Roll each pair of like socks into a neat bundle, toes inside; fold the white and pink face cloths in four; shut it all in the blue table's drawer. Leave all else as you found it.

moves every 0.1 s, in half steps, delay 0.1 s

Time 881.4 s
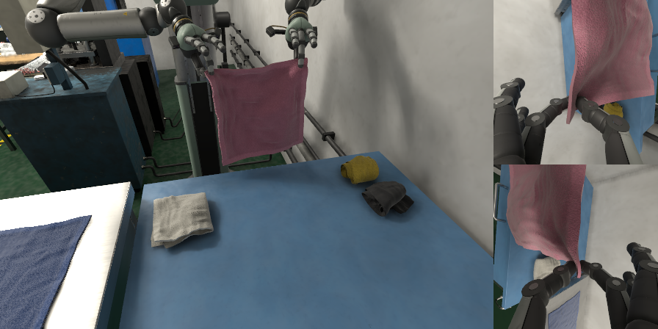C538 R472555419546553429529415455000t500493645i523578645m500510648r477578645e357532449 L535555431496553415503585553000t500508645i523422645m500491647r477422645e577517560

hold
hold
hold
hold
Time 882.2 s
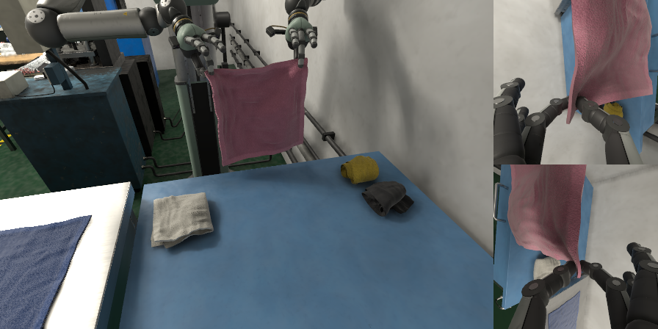C538 R472555419546553429529415455000t500493645i523578645m500510648r477578645e357532449 L535555431496553415503585553000t500508645i523422645m500491647r477422645e577517560

R497510518 L494508515
R495518526 L491518525
R494526523 L492526523
R495534517 L496532515
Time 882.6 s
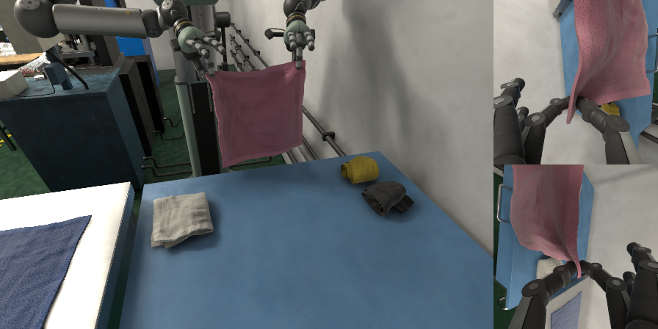C538 R472558422546553429529415456000t500493645i523578645m500510648r477578645e361520440 L534558434495553415503585553000t500508645i523422645m500491647r477422645e574520565

R497536510502500501500 L498536508502500499500
R498536506504500501500 L498536501
R498532493503502503500 L499528489504500499500
R501524482503502503500 L499522479506500500500
